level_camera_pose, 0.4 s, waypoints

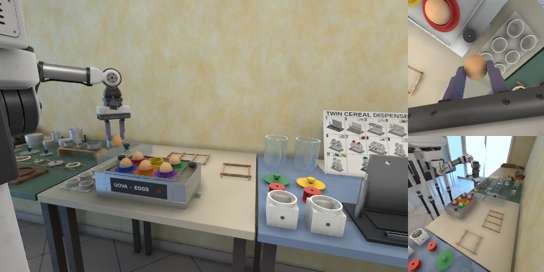R -344 198 794, -1 100 0, -79 0 -61, 37. Base. Camera 370, 0 23 97, 100 -1 0
R414549449499600500421500439037 B500500500

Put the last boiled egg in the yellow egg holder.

R450548434499600500421500439035
